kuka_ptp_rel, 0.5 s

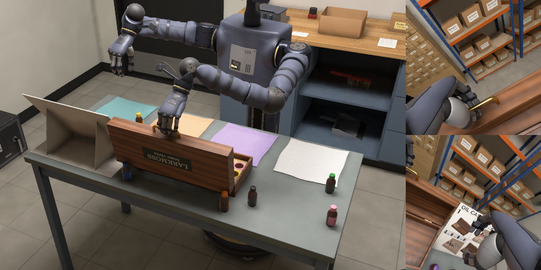R joints 104 60 -73 107 -102 91 -135, 537 -281 1162, 0 0 -100, 100 0 0, 40, tips 15 20 124, 24 74 125, 6 75 125, -10 40 66, -21 39 59. L joints 83 13 -60 76 45 -91 64, 672 24 1078, 3 -17 -99, -99 -17 0, 7, tips 15 -33 124, 21 -56 126, 4 -55 126, -13 -56 122, -28 -54 109. Torso joints 668. Base. Camera 1613 859 1885, -67 -49 -56, -58 82 -1

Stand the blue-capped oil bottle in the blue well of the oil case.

R: PTP_REL {A1 -0.13, A2 0.11, A3 -0.04, A4 0.15, A5 -0.08, A6 -0.14, A7 0.06}
R: GRIP(39.9)
L: PTP_REL {A1 -0.79, A2 1.83, A3 -0.81, A4 7.08, A5 -1.65, A6 -1.70, A7 4.11}
L: GRIP(0.0)
L: SET_thumb({thumb_x 2.4, thumb_y -20.5, thumb_z -7.3})
L: SET_index({index_x -1.0, index_y 12.2, index_z -4.6})
L: SET_middle({middle_x -0.2, middle_y 3.0, middle_z -3.0})
L: SET_ring({ring_x -0.1, ring_y 2.0, ring_z -1.1})
L: SET_little({little_x 0.3, little_y 1.2, little_z -0.2})
SET_torso({t1 1.3})
